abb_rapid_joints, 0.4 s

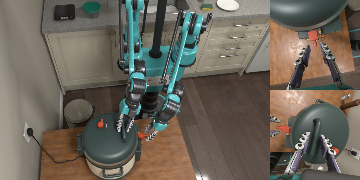R joints 6 14 127 -15 75 -5, 542 -298 346, 23 -28 -93, -1 -96 28, 32. L joints -27 41 131 18 82 -65, 545 -166 249, -2 -32 -95, -100 1 2, 32. Torso joints 243. Camera 1132 -383 1399, -61 14 -78, 17 98 4
T_ROB_R: MoveAbsJ [6.0,14.3,126.7,-15.1,74.6,-5.5], vmax, fine, tool0;
T_ROB_R: g_MoveTo 31.8;
T_ROB_L: MoveAbsJ [-26.7,40.7,131.0,17.5,82.4,-65.1], vmax, fine, tool0;
T_ROB_L: g_MoveTo 32.2;
Set_torso [243.0];

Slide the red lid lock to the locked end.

T_ROB_R: MoveAbsJ [3.6,5.2,114.1,-15.8,75.3,-3.1], vmax, fine, tool0;
T_ROB_R: g_MoveTo 32.2;
T_ROB_L: MoveAbsJ [-24.2,31.8,121.0,17.8,83.1,-67.4], vmax, fine, tool0;
